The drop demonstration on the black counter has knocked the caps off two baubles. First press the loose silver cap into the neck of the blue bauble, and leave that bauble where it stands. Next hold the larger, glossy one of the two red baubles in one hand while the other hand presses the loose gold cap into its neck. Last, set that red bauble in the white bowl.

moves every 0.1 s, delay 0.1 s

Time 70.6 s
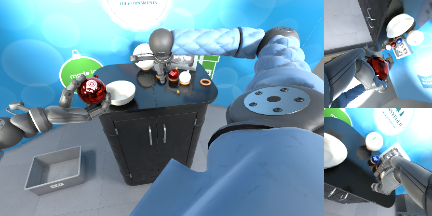C544 R499596392514599509498492600011t517527623i525564625m506544574r487540566e572546351 L447574344555451567449416481067t516493623i528410624m506409624r484416621e406577228 E446544

R527525521509511490500t500500501i500502500m500500501r500500501
R528528522508511490500
R528528522507510491500
R523524518506508493500
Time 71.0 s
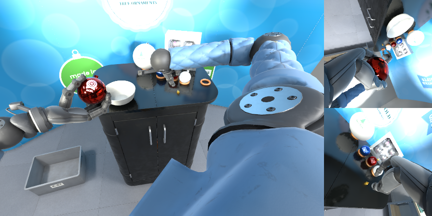C544 R512608402531594516513479597011t517527624i525565625m506544575r487540567e569550352 L447574344555451567450416481067t516493623i528410624m506409624r484416621e406577228 E446544

R516516512504506495500e492505503
R508507505502503497500
hold
hold
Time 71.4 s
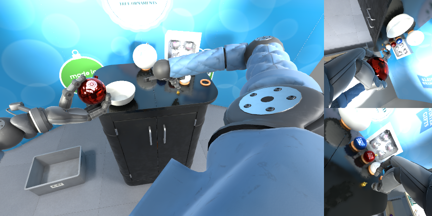C544 R518615408538591518519473594011t517527624i525565625m506544575r487540567e567553353 L447575343555451567450416481067t516493623i528410624m506409624r484416621e406577227 E446544

hold
hold
hold
R500498499
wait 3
R501508499500506500500
R501517500500511500500
